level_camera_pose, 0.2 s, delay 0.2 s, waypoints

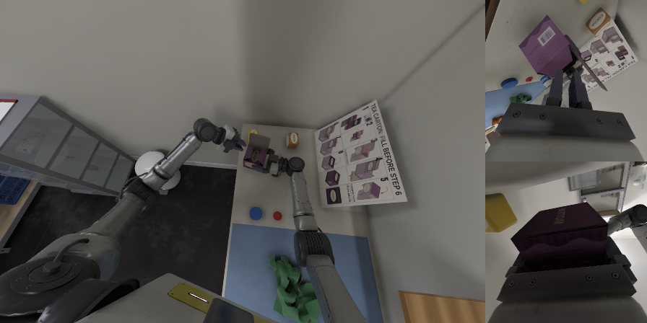R 71 693 319, -94 12 31, -31 0 -95, 85. L -6 607 343, 76 65 0, 57 -66 50, 14. Head 20 66. Camera 779, 0 92 40, 100 0 0
R518673330406512531469500405085 L498652336576565500557434550014 E500500

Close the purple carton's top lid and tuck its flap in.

R518672330406512531469500405082 L496644341592536483533455583014
